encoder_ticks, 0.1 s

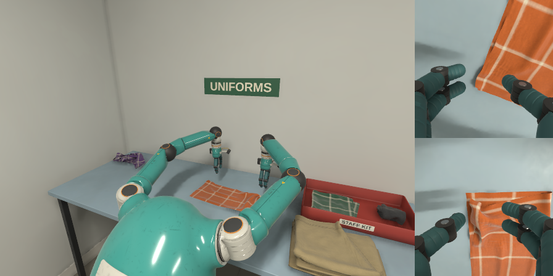R joints 131 55 -78 65 101 -101 -141, 635 -177 119, 0 0 -100, -100 -2 0, 42, tips 0 -31 145, 12 29 146, -12 29 147. L joints 133 44 -79 51 -82 97 -127, 679 127 118, 8 0 -100, -96 -27 -8, 42, tips 0 30 146, 12 -29 147, -12 -29 146. Torso joints 303. Base. Camera -442 -447 735, 82 47 -32, 49 -87 -3
3542,2671,1164,2786,3202,902,448,42,0,-31,145,12,29,146,-12,29,147,3564,2546,1147,2631,1111,3148,606,42,0,30,146,12,-29,147,-12,-29,146,303,0,0,2048

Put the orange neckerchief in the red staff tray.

3542,2680,1168,2826,3209,904,520,43,0,-30,146,12,29,146,-12,30,147,3566,2540,1146,2634,1111,3148,648,42,0,30,146,12,-29,147,-12,-29,146,303,0,0,2048
